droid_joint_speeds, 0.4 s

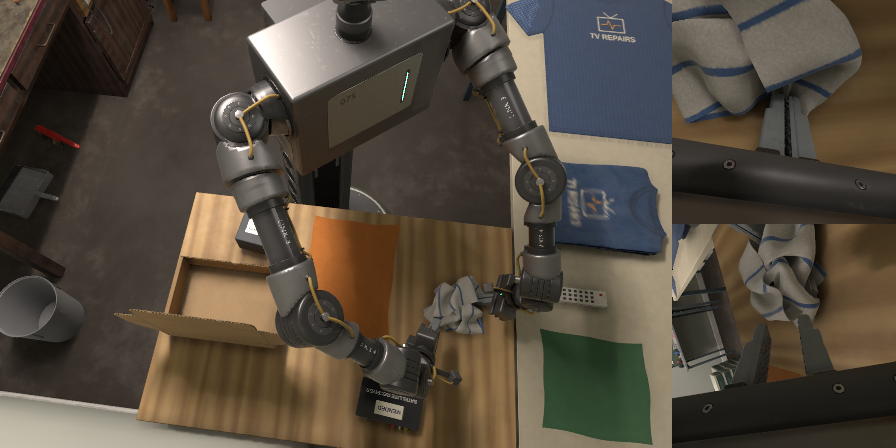R joints 74 15 -116 56 -32 47 105, 547 -52 98, -30 69 -65, 54 -44 -72, 28. L joints 72 1 -130 36 -53 40 -7, 550 131 16, -30 -21 -93, -58 81 0, 3. Torso joints 844. Base. Camera 592 -382 1295, -32 21 -92, 53 85 1

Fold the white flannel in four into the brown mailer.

[-0.03, -0.04, -0.01, -0.06, 0.01, 0.01, -0.01, 0.72, 0.00, 0.00, 0.00, 0.00, 0.00, 0.00, 0.00, 0.96, 0.000, 0.000, 0.000, 0.000]
